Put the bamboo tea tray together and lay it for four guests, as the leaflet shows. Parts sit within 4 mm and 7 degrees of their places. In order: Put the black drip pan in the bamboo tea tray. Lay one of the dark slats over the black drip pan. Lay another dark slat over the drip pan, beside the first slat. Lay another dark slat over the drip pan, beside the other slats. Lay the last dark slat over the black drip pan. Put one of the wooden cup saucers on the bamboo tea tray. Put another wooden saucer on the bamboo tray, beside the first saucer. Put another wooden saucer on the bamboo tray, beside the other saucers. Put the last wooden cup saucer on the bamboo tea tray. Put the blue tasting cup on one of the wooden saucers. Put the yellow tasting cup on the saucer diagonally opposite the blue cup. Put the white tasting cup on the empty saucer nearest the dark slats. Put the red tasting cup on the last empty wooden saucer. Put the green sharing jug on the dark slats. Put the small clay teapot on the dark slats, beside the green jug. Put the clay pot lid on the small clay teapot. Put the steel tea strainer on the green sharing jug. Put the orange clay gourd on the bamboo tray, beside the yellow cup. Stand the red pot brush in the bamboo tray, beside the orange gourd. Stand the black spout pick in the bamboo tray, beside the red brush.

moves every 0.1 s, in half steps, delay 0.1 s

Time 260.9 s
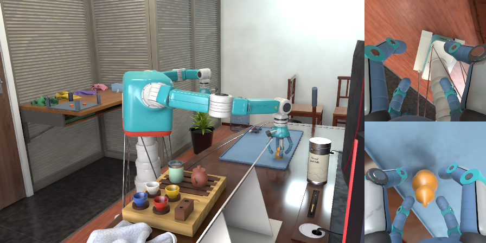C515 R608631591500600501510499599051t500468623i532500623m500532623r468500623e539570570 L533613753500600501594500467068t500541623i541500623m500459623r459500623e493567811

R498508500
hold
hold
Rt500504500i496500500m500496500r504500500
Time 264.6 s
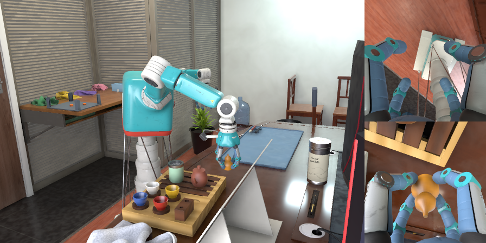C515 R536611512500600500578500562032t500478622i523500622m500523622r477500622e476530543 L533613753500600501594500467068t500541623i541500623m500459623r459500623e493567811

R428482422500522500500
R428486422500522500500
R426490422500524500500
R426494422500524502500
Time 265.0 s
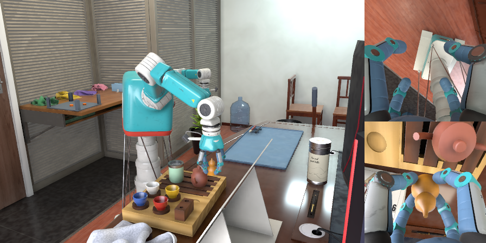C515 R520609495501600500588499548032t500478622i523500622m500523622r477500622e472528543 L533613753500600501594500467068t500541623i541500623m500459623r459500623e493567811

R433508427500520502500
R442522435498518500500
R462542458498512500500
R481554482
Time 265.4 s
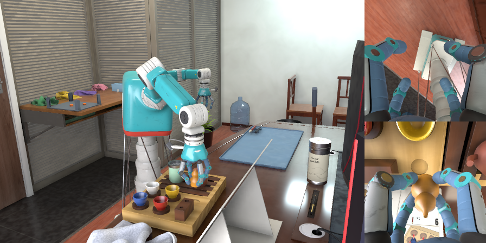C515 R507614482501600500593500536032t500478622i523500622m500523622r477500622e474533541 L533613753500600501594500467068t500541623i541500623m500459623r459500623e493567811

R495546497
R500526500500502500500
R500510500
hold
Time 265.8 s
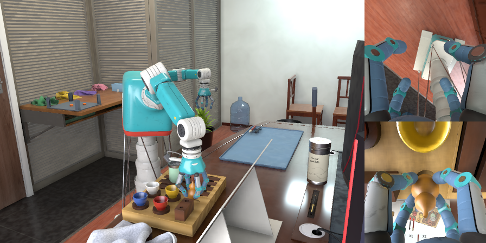C515 R507621481500600500594500535032t500478622i523500622m500523622r477500622e477536540 L533613753500600501594500467068t500541623i541500623m500459623r459500623e493567811

hold
hold
R498496502
R498498500
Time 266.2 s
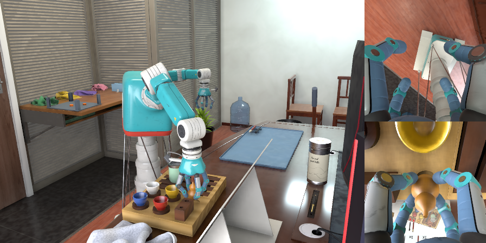C515 R507622482500600500594500535032t500478622i523500622m500523622r477500622e477536540 L533613753500600501594500467068t500541623i541500623m500459623r459500623e493567811

R500502500
R502506500
R502508498
R502508498
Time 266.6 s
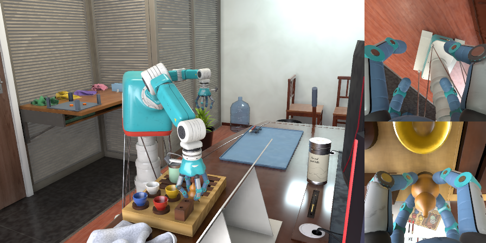C515 R507623481500600500594500535032t500478622i523500622m500523622r477500622e477537539 L533613753500600501594500467068t500541623i541500623m500459623r459500623e493567811

R502508498
R500508500
R498508500i486499494m499484493r515499493
Ri486499494m499484493r515499493
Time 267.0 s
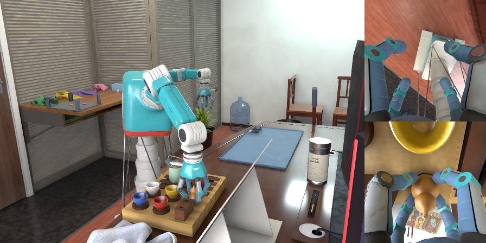C515 R508625481500600500594500535032t500478622i523500622m500523622r477500622e479538539 L533613753500600501594500467068t500541623i541500623m500459623r459500623e493567811

R500500500t500508497i489499495m499487495r512499495
Rt500503499i495500499m500495499r505500499
Rt500499500i501500500m500501500r499500500
Rt500498500i502500500m500502500r498500500
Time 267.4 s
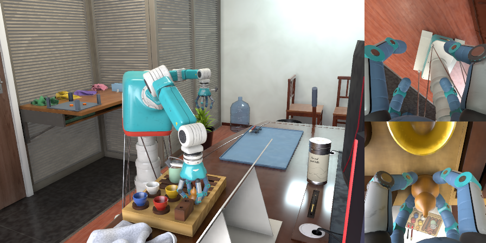C515 R508626481500600500594500535034t500477622i523500622m500524623r476500622e479539539 L533613753500600501594500467068t500541623i541500623m500459623r459500623e493567811

Rt500497500i503500500m500503500r497500500
Rt500496500i504500500m500504500r496500500
Rt500494500i506500500m500506500r494500500
hold
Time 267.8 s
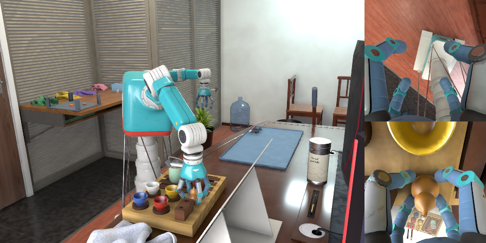C515 R508626481500600500594500535043t500472622i527500622m500528623r472500622e479538539 L533613753500600501594500467068t500541623i541500623m500459623r459500623e493567811

Rt500496501i504500501
Ri503500501r498500501
hold
Rm500501501
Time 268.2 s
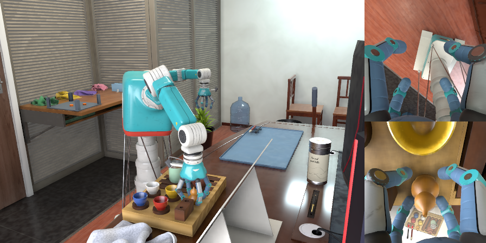C515 R508626481500600500594500535050t500468623i532500623m500531623r468500623e479538539 L533613753500600501594500467068t500541623i541500623m500459623r459500623e493567811

hold
hold
hold
hold
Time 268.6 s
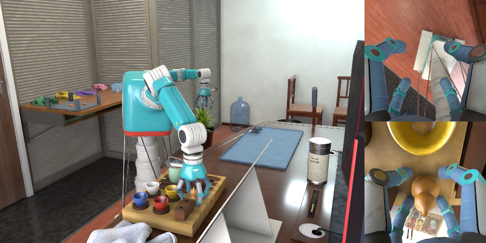C515 R508626481500600500594500535051t500468623i532500623m500532623r468500623e479538539 L533613753500600501594500467068t500541623i541500623m500459623r459500623e493567811

R500500500
hold
hold
hold
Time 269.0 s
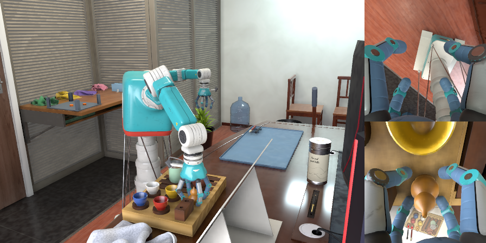C515 R508626481500600500594500535051t500468623i532500623m500532624r468500623e479539539 L533613753500600501594500467068t500541623i541500623m500459623r459500623e493567811

R498484500
R500466500
R500442500
R505424505500498500500t500505500i495500500m500495500r505500500
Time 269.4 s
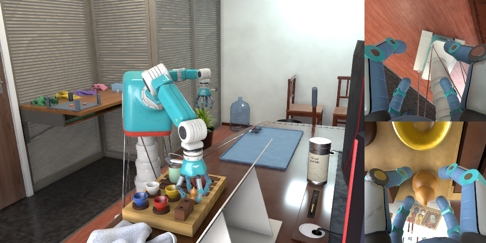C515 R508619481500600500594500535051t500468623i532500623m500532624r468500623e476536540 L533613753500600501594500467068t500541623i541500623m500459623r459500623e493567811

R526430522500492498500t500506500m500494500r506500500
R551448541498486498500t500506500i495500500m500494500
R568472557496482497500t500506500i494500500m500494500r506500500
R577492564496480497500i495500500m500495500r505500500
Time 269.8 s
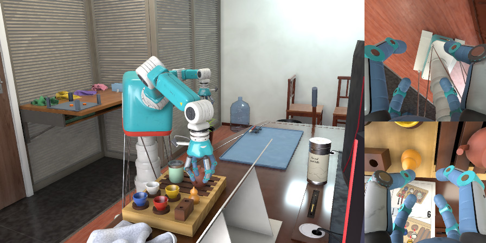C515 R518608489502600498590499543038t500475623i527500623m500526624r474500623e473530542 L533613753500600501594500467068t500541623i541500623m500459623r459500623e493567811

R580502571498478498500t500504498i494500498m500494498r506500498
R579506573499478496500t500501500i497500500m500498500r502500500
R574506576499480496500i499500500m500499500r501500500
R572506578499480496500
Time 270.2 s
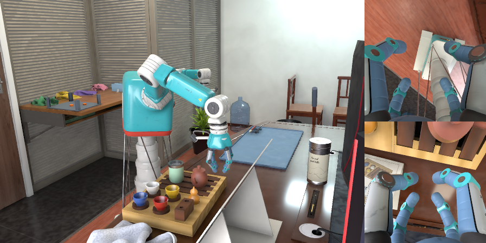C515 R535609505504600497582498557031t500478623i522500623m500522623r478500623e475530543 L533613753500600501594500467068t500541623i541500623m500459623r459500623e493567811

R570506579497480495500
R569506581499480496500
R567504583499480496500
R565506584499480496500
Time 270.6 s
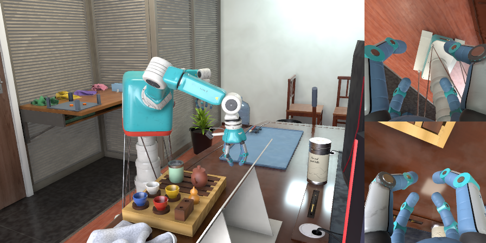C515 R551611523508600496572497569031t500477623i522500623m500522623r478500623e480533542 L533613753500600501594500467068t500541623i541500623m500459623r459500623e493567811

R560506586499480496500
R558504587499480496500
R556504589499480496500
R555504591499480496500
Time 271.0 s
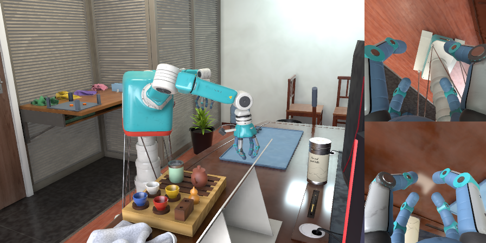C515 R564612542511599496561497579031t500477623i522500623m500522623r478500623e488539540 L533613753500600501594500467068t500541623i541500623m500459623r459500623e493567811

R553504592499480496500
R549506591501482496500
R547506593501482496500
R546504595499480496500
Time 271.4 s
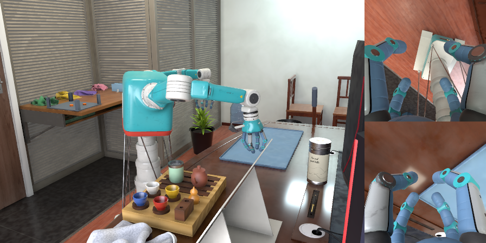C515 R576614562515599497549495587031t500477623i522500623m500522623r478500623e500549541 L533613753500600501594500467068t500541623i541500623m500459623r459500623e493567811

R542504596499480496500
R539504598501482494500
R537504599501482494500e563534531
R535504599501482496500e564528537
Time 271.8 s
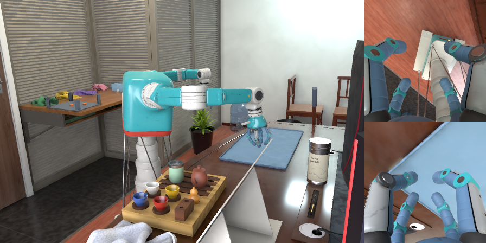C515 R585615584518598499535494593031t500477623i522500623m500522623r478500623e514557546 L533613753500600501594500467068t500541623i541500623m500459623r459500623e493567811

R533504598499480496500
R529504600501480496500
R527504601501482496500
R524504603501482494500
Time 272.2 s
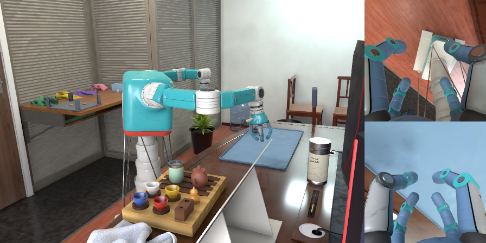C515 R593617606521598502521494597031t500477623i522500623m500522623r478500623e528564556 L533613753500600501594500467068t500541623i541500623m500459623r459500623e493567811

R522504604501482494500
R520504604501482496500
R516504603501480496500
R514504603501480496500
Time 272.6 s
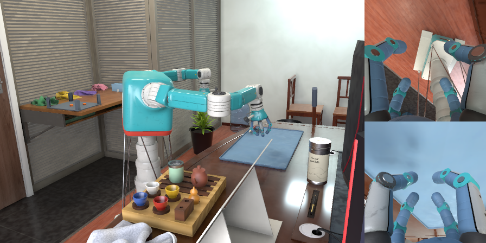C515 R597618630523597505507493599031t500477623i522500623m500522623r478500623e539569570 L533613753500600501594500467068t500541623i541500623m500459623r459500623e493567811

R512504604501482494500e539508571
R509502606503482495500
R505502605503482496500
R503504605503480496500
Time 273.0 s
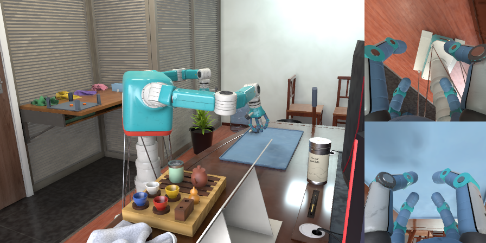C515 R600620653525596510493492599031t500477623i522500623m500522623r478500623e547571587 L533613753500600501594500467068t500541623i541500623m500459623r459500623e493567811

R501504606503480495500
R497504606503482495500
R493504605501482496500
R492502602501480496500
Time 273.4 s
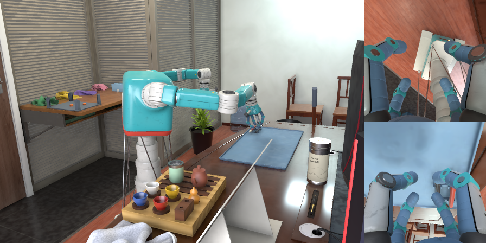C515 R600621676526595515478491597031t500477623i522500623m500522623r478500623e551573605 L533613753500600501594500467068t500541623i541500623m500459623r459500623e493567811

R492502592503482496500
R493502576503486496500
R494500552503490496500
R496498530
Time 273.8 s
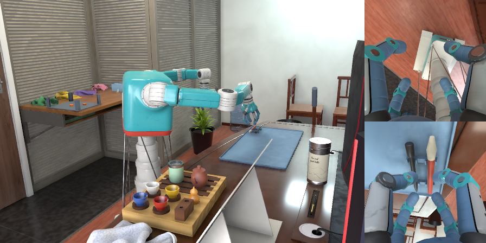C515 R599622693526595519467490594031t500477623i522500623m500522623r478500623e551574619 L533613753500600501594500467068t500541623i541500623m500459623r459500623e493567811

R498498512
hold
hold
R498496498500498500500
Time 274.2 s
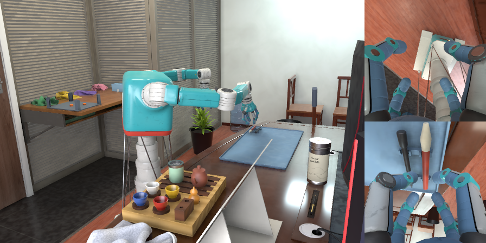C515 R599622695526595519467490594031t500477623i522500623m500522623r478500623e551574620 L533613753500600501594500467068t500541623i541500623m500459623r459500623e493567811

hold
hold
R502510500500502498500e500500500
R505524503t500503500i497500500m500497500r503500500
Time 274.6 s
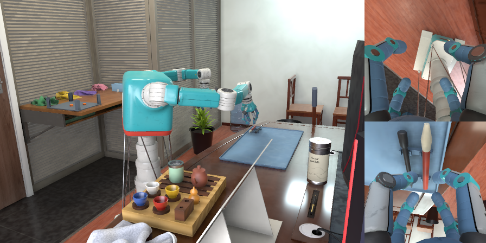C515 R599623695527594520466490594031t500477623i522500623m500522623r478500623e551574620 L533613753500600501594500467068t500541623i541500623m500459623r459500623e493567811

R507536504t500504498i495500498m500494498r505500498
R507542506t500503500i497500500m500497500r502500500
R505534503t500503499i496500499m500496499r504500499
R502520502t500499501i502500501m500501501r499500501
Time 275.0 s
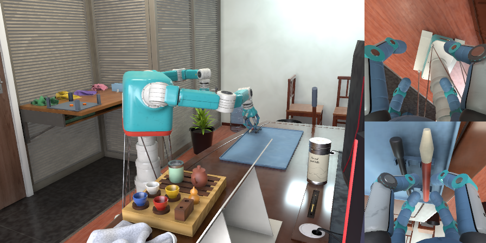C515 R601632696527594520466490594024t500481623i519500622m500518623r481500623e550578623 L533613753500600501594500467068t500541623i541500623m500459623r459500623e493567811

R498510500500502498500t500499501i501500501
Rr499500501
R498496500
hold
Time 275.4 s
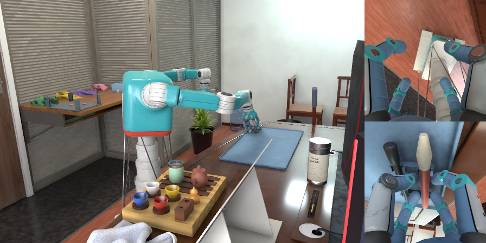C515 R601634696528594519467490594026t500480624i520500623m500519623r481500623e549579623 L533613753500600501594500467068t500541623i541500623m500459623r459500623e493567811

Rt500506500i495500500m500495500r505500500
Rr506500500
Rt500507500i494500500m500494500
Ri494500500m500494500r506500500
Rt500504498i496500498m500496498r504500498
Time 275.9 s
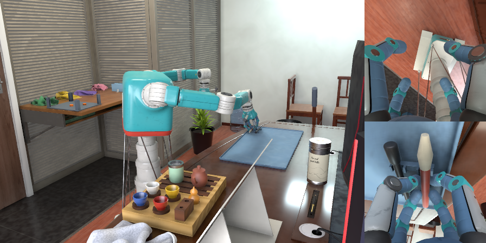C515 R601634696528594519467490594017t500485624i516500624m500516624r485500624e549579623 L533613753500600501594500467068t500541623i541500623m500459623r459500623e493567811

Rt500505497i494500497m500494497r506500497
Ri494500496m500494496
Ri495500497
Rm500495497
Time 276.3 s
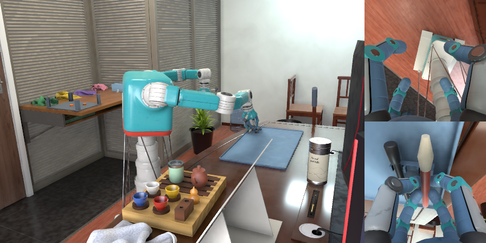C515 R601633696528594519467490594015t500486623i515500623m500515623r486500623e549579623 L533613753500600501594500467068t500541623i541500623m500459623r459500623e493567811

hold
hold
R498486500
R498470500
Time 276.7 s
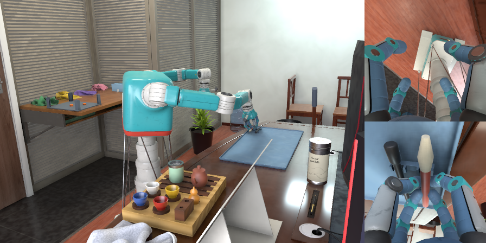C515 R601633696528594519467490594015t500487623i515500623m500515623r486500623e550579623 L533613753500600501594500467068t500541623i541500623m500459623r459500623e493567811

R498446500
R498428498
R500424498
R498432500
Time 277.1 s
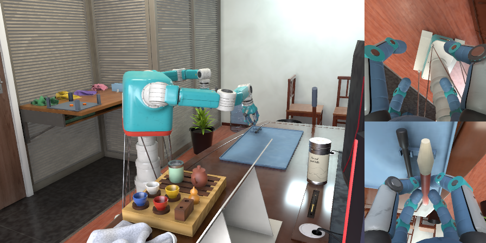C515 R601621696528594520467490594012t500488623i513500622m500513622r487500623e551572622 L533613753500600501594500467068t500541623i541500623m500459623r459500623e493567811

R498450500m500497499
R498468500
R498484500
hold
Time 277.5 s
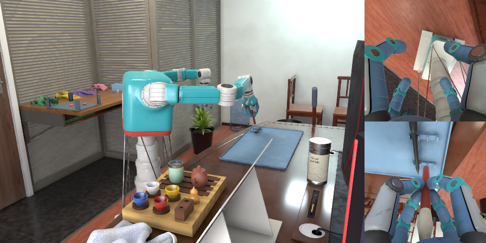C515 R601612696528594520467490594009t500489622i512500622m500512622r489500622e551569622 L533613753500600501594500467068t500541623i541500623m500459623r459500623e493567811

hold
R495496487500504500500t500503499i496500499m500496499r504500498
R490496469500510502500t500506497i491500496m500491496r509500495
R485494442500520502500t500507497i490500495m500490495r510500495e503494444
